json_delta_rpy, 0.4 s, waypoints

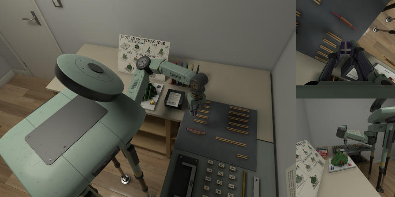R 545 -232 156, 0 0 -100, -79 61 0, 25. Base. Camera -85 -498 1097, 45 45 -77, 63 -77 -9

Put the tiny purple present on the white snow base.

{"arm": {"position": {"x": 53.1, "y": 145.6, "z": 3.3}, "rotation": {"roll": 0.2, "pitch": -0.2, "yaw": 17.7}, "grip": 0.15}, "base": {"forward": 0.2, "left": 0.0, "turn_left": 0.0}}
